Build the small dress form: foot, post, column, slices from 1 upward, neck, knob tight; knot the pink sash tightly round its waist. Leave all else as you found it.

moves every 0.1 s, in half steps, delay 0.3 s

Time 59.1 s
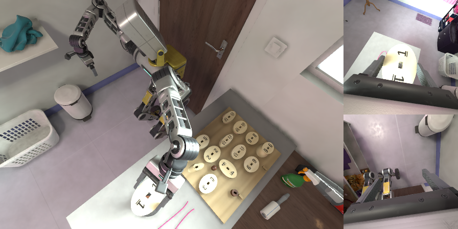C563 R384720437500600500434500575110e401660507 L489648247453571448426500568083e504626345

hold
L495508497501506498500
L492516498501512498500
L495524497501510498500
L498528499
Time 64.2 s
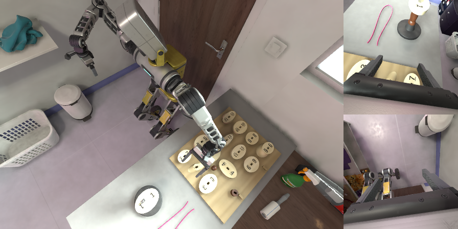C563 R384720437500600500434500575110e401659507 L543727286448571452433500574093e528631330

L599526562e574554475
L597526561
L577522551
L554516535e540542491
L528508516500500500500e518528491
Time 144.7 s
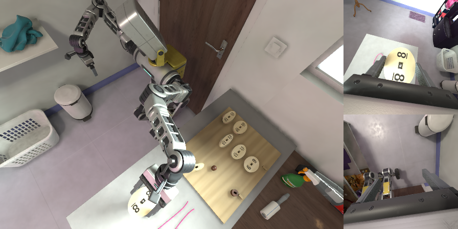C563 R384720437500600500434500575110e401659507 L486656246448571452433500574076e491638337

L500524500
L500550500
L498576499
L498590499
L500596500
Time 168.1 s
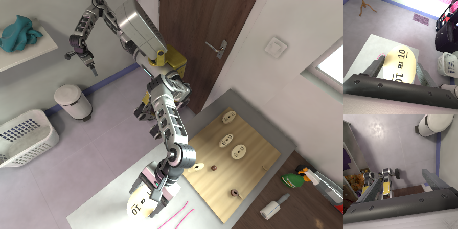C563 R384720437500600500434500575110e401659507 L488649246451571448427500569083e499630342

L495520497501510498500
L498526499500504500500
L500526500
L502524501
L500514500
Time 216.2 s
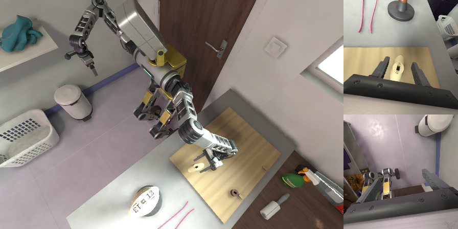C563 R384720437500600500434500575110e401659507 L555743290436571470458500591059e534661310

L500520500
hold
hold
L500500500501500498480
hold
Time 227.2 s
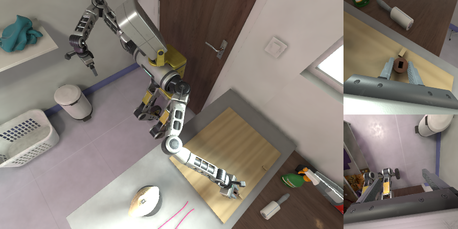C563 R384720437500600500434500575110e401659507 L610753256562571467453500412036e514694306

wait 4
L500478500
L500452500
L496420500500502500500
L487400498500506500500
L461394493500520500500
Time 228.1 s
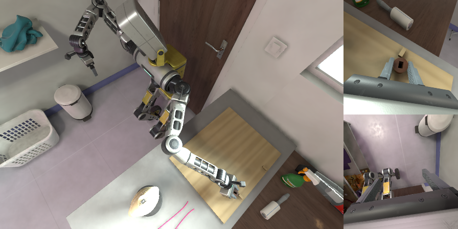C563 R384720437500600500434500575110e401659507 L610750256562571467453500412036e513691306

L429400489500534500500
L408406487500542500500
L400410485500548500500
L397414486500550500500e449428542
L397414486500550500500
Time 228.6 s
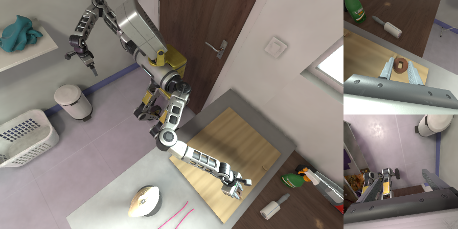C563 R384720437500600500434500575110e401659507 L601726255557571458440500420036e506678308

L396414487500548500500
L395414486502550501500
L394414488502550501500
L394414488500550500500
L394414488500550500500
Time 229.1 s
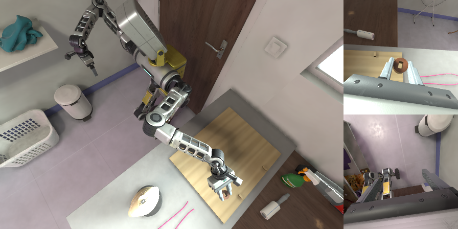C563 R384720437500600500434500575110e401659507 L574702251533570437411500454036e492660320

L394414488500550500500
L395414491502550501500
L394412493501548503500
L395412494499548502500
L395414494500550500500
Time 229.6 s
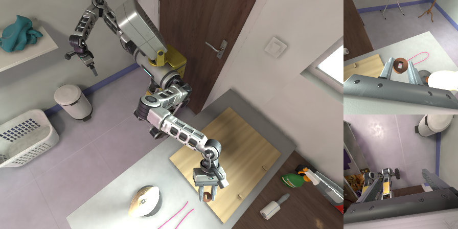C563 R384720437500600500434500575110e401659507 L542676248498571429400501504036e488644333

L394414495500550500500
L394418495499548502500
L387442496499544502500
L384472494499538502500
L397498495499526502500
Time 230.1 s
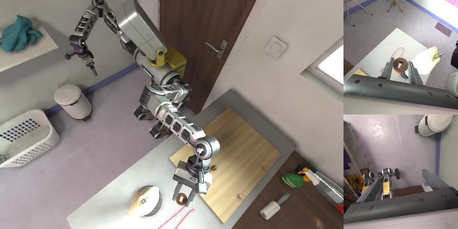C563 R384720437500600500434500575110e401659507 L516654247470571437410500544036e492637337

L426512496499514502500
L461512498500506500500
hold
hold
hold
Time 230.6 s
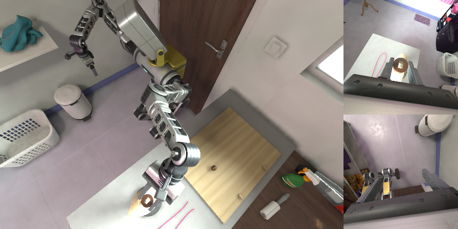C563 R384720437500600500434500575110e401659507 L488648246452571448427500568036e492637337

hold
hold
hold
L502500501
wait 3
L503498499
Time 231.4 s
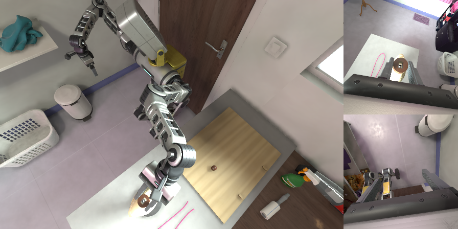C563 R384720437500600500434500575110e401659507 L488648246452571449427500568036e492637337

L504500500
L504500500
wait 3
L516498517
L532496534
L540492545
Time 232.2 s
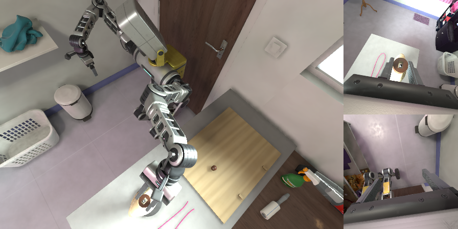C563 R384720437500600500434500575110e401659507 L489648246452571449427500568036e492637337

L537494542
L521498524
L507500508
hold
hold
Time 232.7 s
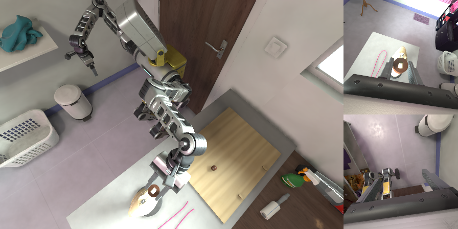C563 R384720437500600500434500575110e401659507 L497647255452571448427500568036e491634342

L481502481
L461504462
L452508453
L456506459
L473502475
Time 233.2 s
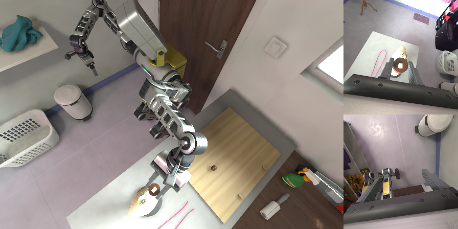C563 R384720438500600500434500575110e401659507 L493647251452571449427500568036e491635340

hold
L500500500
hold
hold
L498506499500508500500
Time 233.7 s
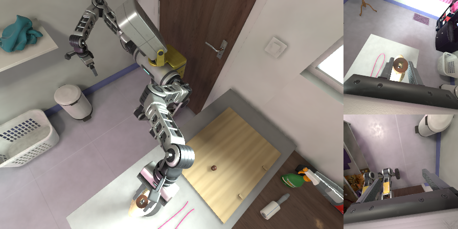C563 R384720437500600500434500575110e401659507 L487648246452571449427500568036e492638336

L497514501500514500500
L500522500499512502500
L499526502
L499526502
L500524500501500498500
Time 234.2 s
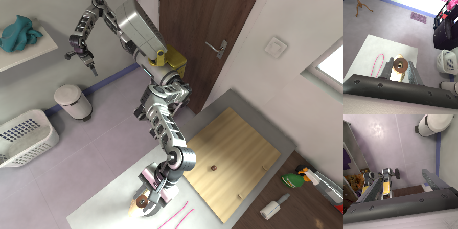C563 R384720437500600500434500575110e401659507 L487650246449571452432500573036e493638336

hold
L500504500
hold
hold
L500514500
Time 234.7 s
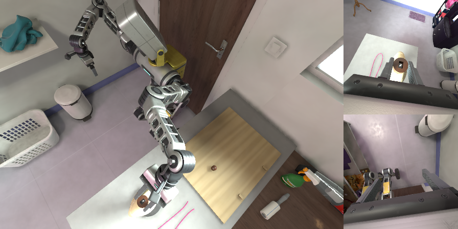C563 R384720437500600500434500575110e401659507 L486656246448571452432500574036e490639336

L500526500e493502505
L498520499
hold
hold
L500500500500500500516
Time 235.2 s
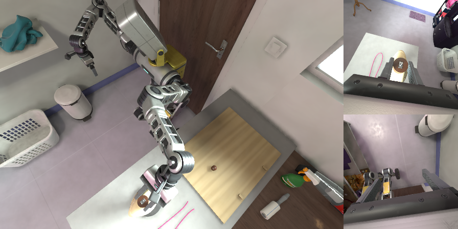C563 R384720437500600500434500575110e401659507 L486659246448571452432500574036e489640336

hold
hold
L510484507
L522464518
L548460543
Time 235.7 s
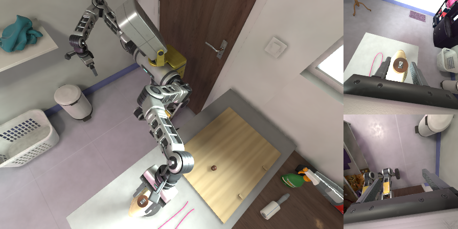C563 R384720437500600500434500575110e401659507 L486659246448571452432500574052e489640336

L576476566501500498500
L591512569505500494500
L593552559513500488500
L593582546516500486500
L591596538518500482500
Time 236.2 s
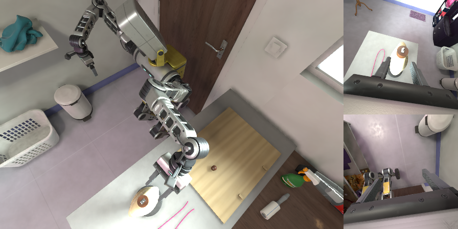C563 R384720438500600500434500575110e401659507 L502654258449572453432501574052e492634342

L590600535517500480500
L588598534517500480500
L588598534518500482500
L591596533518500482500
L591596533518500482500
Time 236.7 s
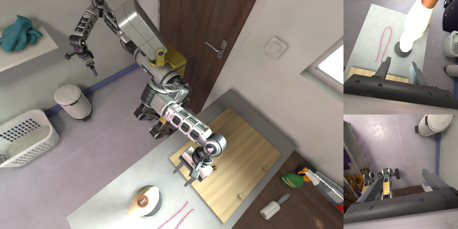C563 R384720437500600500434500575110e401659507 L524675268460584463432500573052e493636338

L588596534517500480500
L587596536517500480500
L588594534516500481500
L588594534516500481500
L588594534516500481500
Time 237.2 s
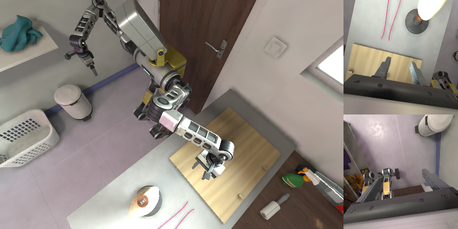C563 R384720437500600500434500575110e401659507 L550704278477595479432500574052e500646324

L588592534518500482500
L588590534516500481500
L575578529514500482500
L556558522511500488500
L534534513506500492500
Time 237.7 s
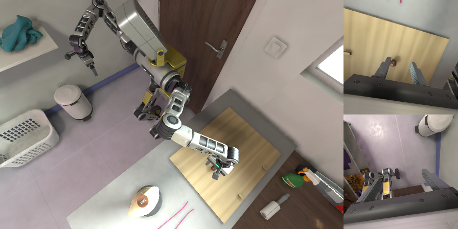C563 R384720437500600500434500575110e401659507 L572727286492599493433499574052e509656314

hold
hold
hold
hold
hold
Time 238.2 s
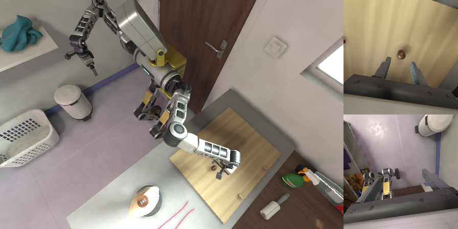C563 R384720437500600500434500575110e401659507 L583738290500600500433500574052e516665309

L498500499
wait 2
L500522500
L499544502
L501552503
L499548502
L500542500
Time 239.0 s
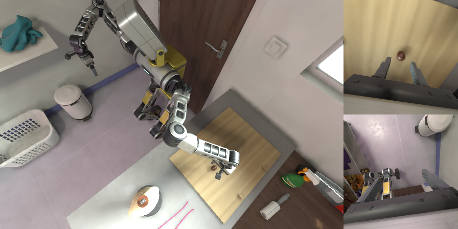C563 R384720438500600500434500575110e401659507 L582741290500600500433500574052e516665309

L500536500
L500522500
hold
hold
L500498500500500500460
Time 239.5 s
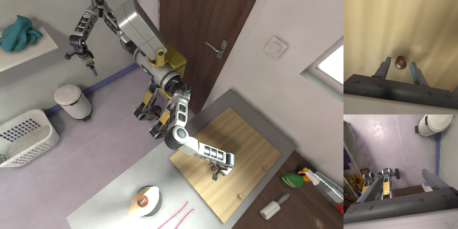C563 R384720437500600500434500575110e401659507 L582753290500600500433500574052e518670307

L500500500500500500460
L500500500500500500460
L500500500500500500472
hold
hold
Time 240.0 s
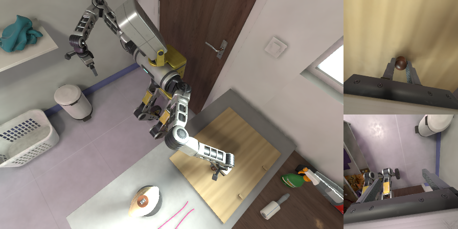C563 R384720437500600500434500575110e401659507 L582753290500600500433500574028e518670307

L500480500
L500460500
L498438499
L500424500
L500428500
L500444500
L500470500
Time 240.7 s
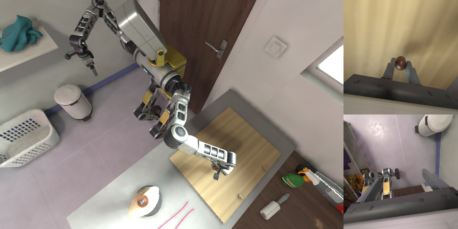C563 R384720437500600500434500575110e401659507 L582745290500600500433500574028e516667308

hold
L500500500
hold
B501500499
B501500490
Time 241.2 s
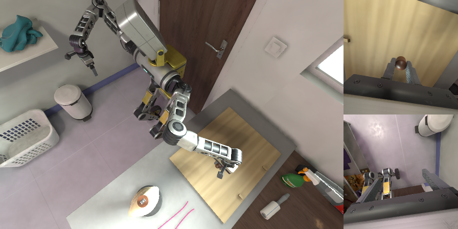C563 R384720437500600500434500575110e401659507 L582733290500600500433500574028e515662310

B500500476
L498500499 B500500467
R501500503 B500500471
R500500500 B501500486
L502500501 B509500500
B522500508
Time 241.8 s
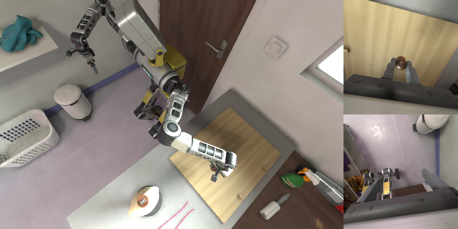C563 R385720446500600500440500580110e408659515 L572733285500600500438500578028e505662309

B537500511
B549501513
B556501515
B559501515
B557501515
